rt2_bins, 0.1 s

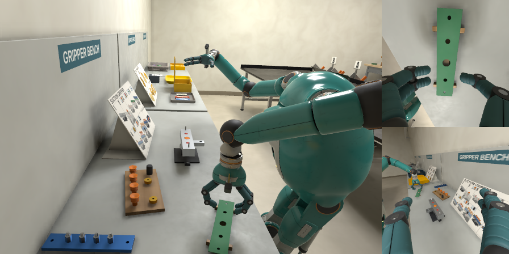R 523 -285 379, 24 96 -13, 97 -24 3, 126, tips 0 -75 146, 12 74 147, -12 74 147. L 319 456 63, -1 1 -100, 100 -6 -1, 50, tips 0 34 131, 12 -33 132, -12 -33 132. Base. Camera 338 1076 536, 14 -93 -35, -98 -17 5

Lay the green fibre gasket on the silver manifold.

0 128 128 128 128 128 128 0 128 128 128 128 128 128 128 128 128 128 129 124 128 128 128 153 128 128 128 128 128 128 128 128 128 128 128 128
